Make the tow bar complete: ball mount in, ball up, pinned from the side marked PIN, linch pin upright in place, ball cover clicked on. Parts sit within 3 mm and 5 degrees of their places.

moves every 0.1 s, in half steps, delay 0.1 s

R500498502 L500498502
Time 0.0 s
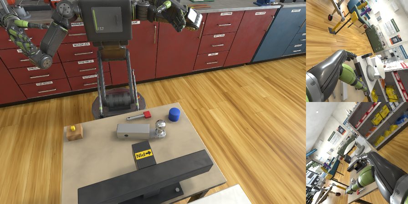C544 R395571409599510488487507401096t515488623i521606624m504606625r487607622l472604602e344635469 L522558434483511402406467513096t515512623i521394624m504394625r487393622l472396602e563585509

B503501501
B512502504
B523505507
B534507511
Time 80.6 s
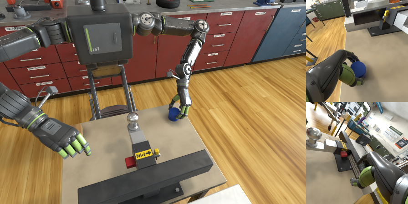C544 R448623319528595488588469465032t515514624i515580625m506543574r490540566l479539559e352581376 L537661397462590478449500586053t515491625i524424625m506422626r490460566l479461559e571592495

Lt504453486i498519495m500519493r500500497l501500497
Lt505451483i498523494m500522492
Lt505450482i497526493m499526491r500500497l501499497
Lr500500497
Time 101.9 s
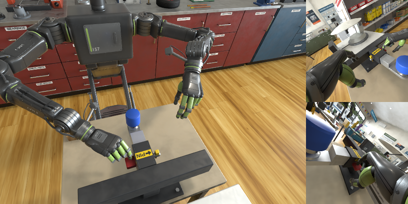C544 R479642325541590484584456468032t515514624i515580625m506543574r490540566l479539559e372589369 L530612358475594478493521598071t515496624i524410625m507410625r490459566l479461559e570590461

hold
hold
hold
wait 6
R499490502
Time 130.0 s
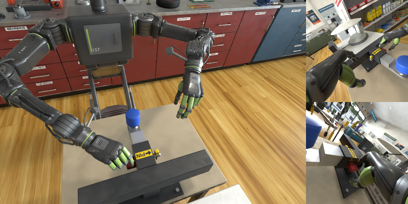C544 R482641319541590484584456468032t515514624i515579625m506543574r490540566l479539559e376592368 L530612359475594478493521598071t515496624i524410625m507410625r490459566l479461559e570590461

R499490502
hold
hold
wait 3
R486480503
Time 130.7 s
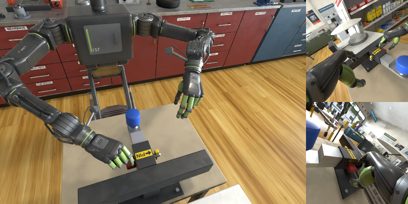C544 R482640319541590484584456468032t515514624i515579625m506543574r490540566l479539559e376592368 L530612359475594478493521598071t515496624i524410625m507410625r490459566l479461559e570590461

R475464504t500498500i500502500e475476504
R464452510500502500500e464462506
R457452518501502503500t500495500i500505500e459454506
R445448527503504503500
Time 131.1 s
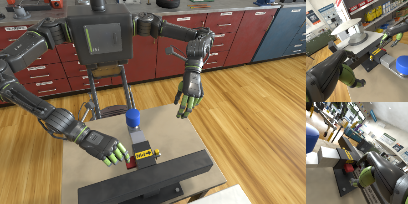C544 R477634320540590484584456467033t515513624i515581625m506543574r490540566l479539559e371587369 L530612358475594478493521598071t515496624i524410625m507410625r490459566l479461559e570590461

R438444535504508506500t500495500i500505500
R435440538502508505500t500495500i500504500
R441446538502506505500t500495500i500504500
R453460530502506505500i500503500
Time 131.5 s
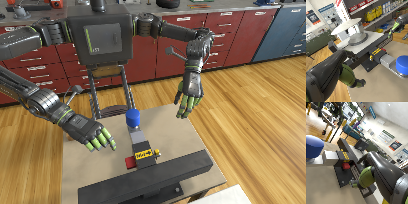C544 R463621327536592483583460462043t515507624i515587625m506543574r490540566l479539559e355572375 L530612359475594478493521598071t515496624i524410625m507410625r490459566l479461559e570590461

R469472521502504505500
R483486511
R493492506
hold
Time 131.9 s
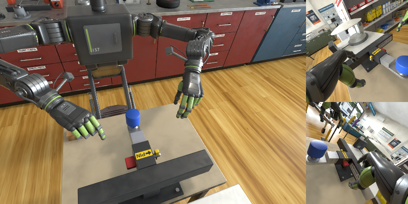C544 R457616330534593483583463459046t515505624i515589625m506543574r490540566l479539559e351570377 L530612358475594478493521598071t515496624i524410625m507410625r490459566l479461559e570590461

hold
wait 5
R497498501
hold
hold
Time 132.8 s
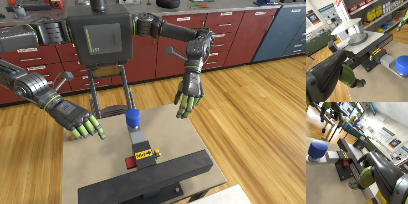C544 R457616330533593483583463460046t515505624i515589625m506543574r490540566l479539559e351570377 L530612358475594478493521598071t515496624i524410625m507410625r490459566l479461559e570590461

R499498502
hold
hold
hold
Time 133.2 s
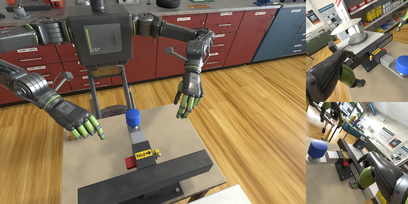C544 R457616330533593483583463459046t515505624i515589625m506543574r490540566l479539559e351570377 L530612358475594478493521598071t515496624i524410625m507410625r490459566l479461559e570590461

hold
hold
hold
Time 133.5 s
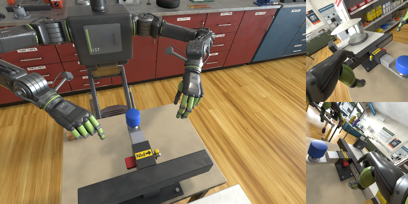C544 R457616330533593483583463459046t515505624i515589625m506543574r490540566l479539559e351570377 L530612358475594478493521598071t515496624i524410625m507410625r490459566l479461559e570590461

hold
hold
hold
hold
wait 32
done
